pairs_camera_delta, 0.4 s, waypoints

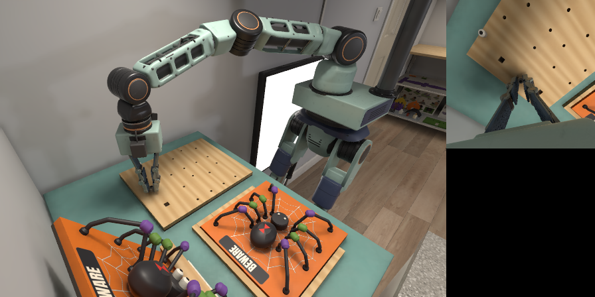R -200 99 659, -1 82 57, 99 -8 14, 13. Camera 486, 2 -82 -57

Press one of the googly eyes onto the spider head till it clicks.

position x=+37 y=-44 z=-45 rotation rx=-0.1 ry=-2.8 rz=-1.7 grip=-6
